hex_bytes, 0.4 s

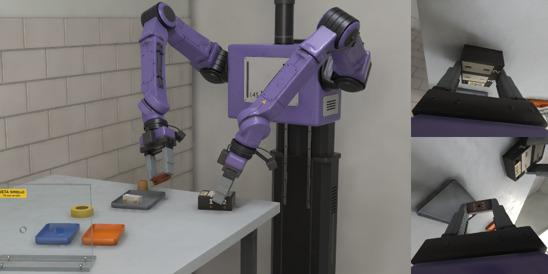R -124 418 1836, 12 82 -55, 78 -42 -46, 49. L 40 460 1766, -40 91 7, -18 0 -98, 70. Camera 494, 0 17 99, 100 0 0

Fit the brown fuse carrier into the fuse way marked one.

85A9588297B49C5B369668008008008008008005DF
